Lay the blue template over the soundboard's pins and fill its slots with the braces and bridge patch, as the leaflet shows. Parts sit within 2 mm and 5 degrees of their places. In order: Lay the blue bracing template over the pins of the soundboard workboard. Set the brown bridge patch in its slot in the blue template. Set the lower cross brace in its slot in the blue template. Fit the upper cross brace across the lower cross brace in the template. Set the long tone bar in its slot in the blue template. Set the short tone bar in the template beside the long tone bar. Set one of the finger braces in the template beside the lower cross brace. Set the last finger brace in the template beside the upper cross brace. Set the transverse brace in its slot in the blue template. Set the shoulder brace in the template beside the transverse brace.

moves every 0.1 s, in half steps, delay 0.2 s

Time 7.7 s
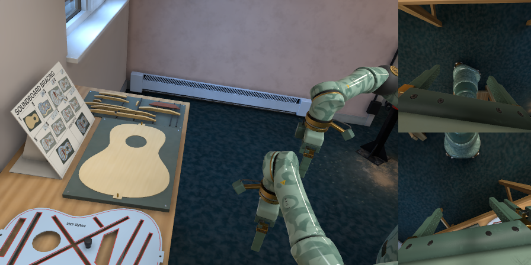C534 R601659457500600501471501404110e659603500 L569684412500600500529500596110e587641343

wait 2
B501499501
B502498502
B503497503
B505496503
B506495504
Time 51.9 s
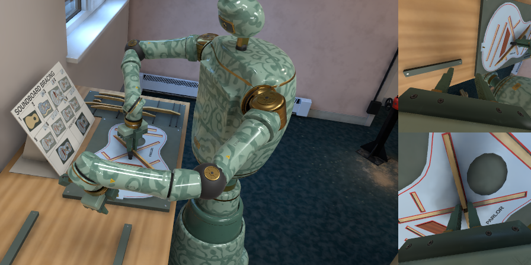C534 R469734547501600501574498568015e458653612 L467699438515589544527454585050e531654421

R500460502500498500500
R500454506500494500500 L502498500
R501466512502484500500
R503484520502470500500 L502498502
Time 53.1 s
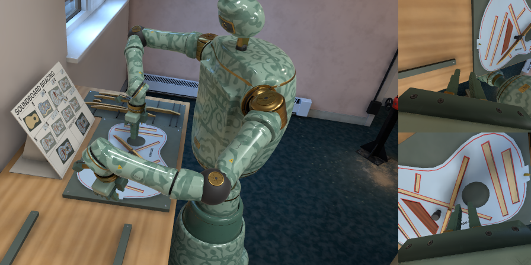C534 R469724560500600501514499599015e460639626 L473702456515593533539464585022e535659420

R502498538500444500500 L537520608484522509500
R502496540500444500500 L537520606486520509500e471524531
R502496540500444500500 L537518606486520511500e464526540
R502498540500442500500 L537518606486520511500e458522548
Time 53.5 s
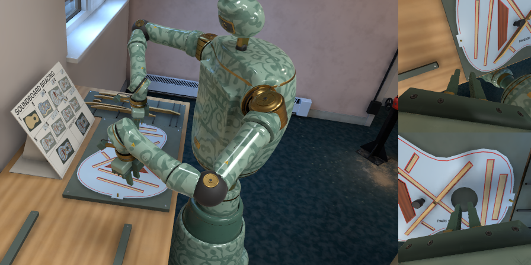C534 R470723568500600501472499596015e463635633 L481707478513597519554477581022e531663425

R502498540502444500500e522494537 L535518605486520511500e452518556
R502496538502444500500e526504541 L533518603488520511500
R502498538500444500500e530506545 L530516593488518511500
R500496538500444500500e534510545 L525516579490514510500
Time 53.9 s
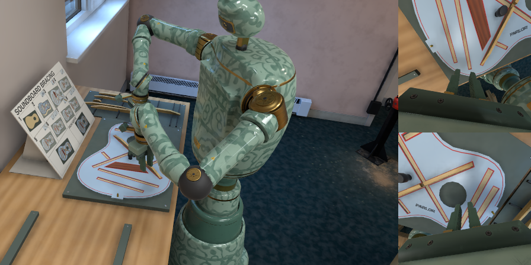C534 R470723577500600500435500576015e468634642 L489711501506600507566491574022e521667437

R502496540502444500500e534508541 L521524557494510508500
R504498540502442500500e536510538 L514534537498508504500
R502498538500442500500e538506538 L507532518500504502500
R502498538500444500500e540506538 L502524506
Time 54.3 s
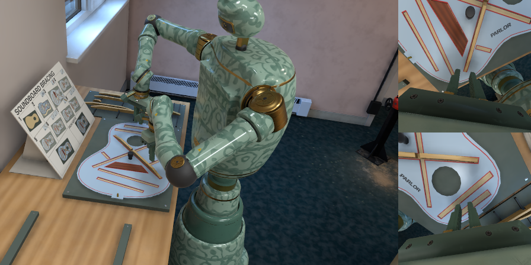C534 R470722584500600500412500547015e474635649 L493715515500600500573500568022e515670446

R502496538502444500500e538504534 L502512500500500500500
R502496540502442500500
R502498540500444500500
R502498540500444500500
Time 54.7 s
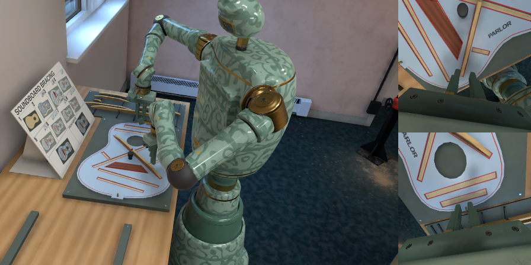C534 R471722593500600500400500501015e485636659 L494721518500600500574500567022e517674449

R502496538500442500500
R502498538502442500500
R502498538502444500500
R502498540500444500500
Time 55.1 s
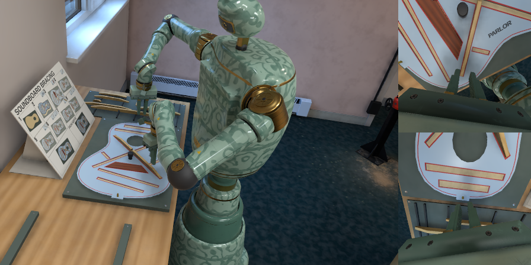C534 R471721602500600499409500459015e494637665 L494721518500600500574500567022e517674449

R502496540500442500500
R502496538502442500500
R502496538502442500500
R502498538502444498500
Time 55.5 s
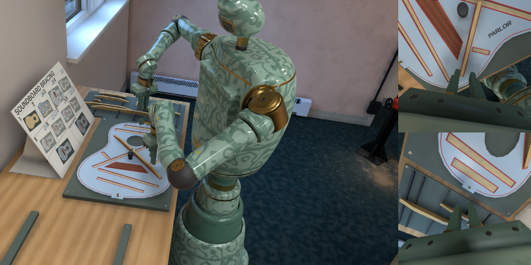C534 R472721610500600499434499425015e504638669 L494721518500600500574500567022e517674449

R502498538500446498500
R502498536500448500500
R501498532502454500500
R501498524502462500500
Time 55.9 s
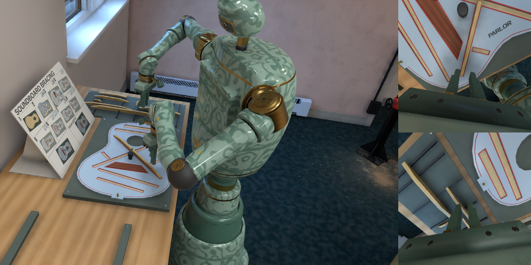C534 R472720617501600499465500406015e510637672 L494721518500600500574500567022e517674449

R501498516500474500500
R500498510500486500500
hold
hold
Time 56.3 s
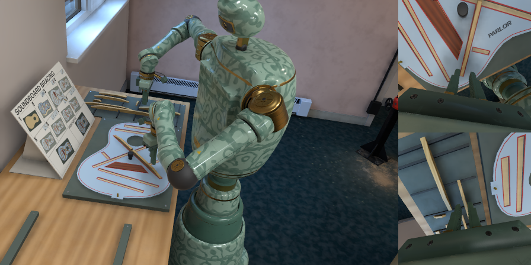C534 R472720622501600499493500400015e515637673 L494721518500600500574500567022e517674449

hold
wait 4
R488502501500498500497 L498514500
R470508501 L498530500
R442516503500500500500 L500544500
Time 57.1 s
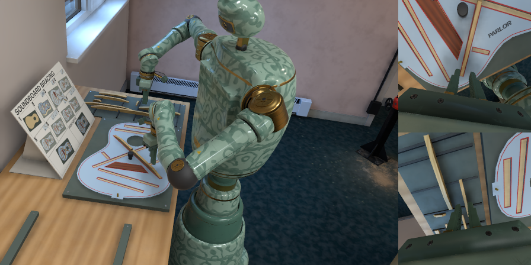C534 R472720623501600500495500400013e515637673 L494721518499600500574500567022e517675449

R420522502 L500550500
R408524502 L500542500
R406524502 L500528500
R410522502 L500512500
